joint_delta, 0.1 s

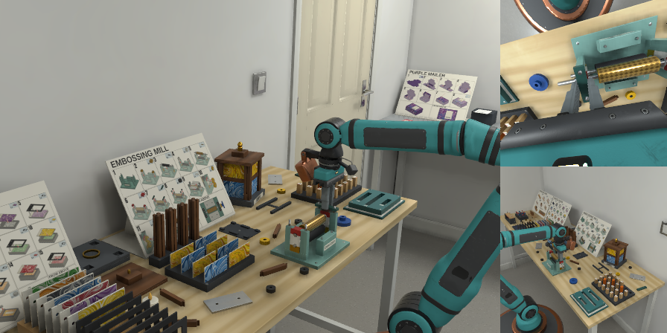R joints 8 -28 125 0 83 5, 365 -41 121, 0 0 -100, 21 98 0, 17. Base. Camera -58 1508 756, 38 -87 -31, -91 -41 2

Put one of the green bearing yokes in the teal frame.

R499500506500493501483 B500500500
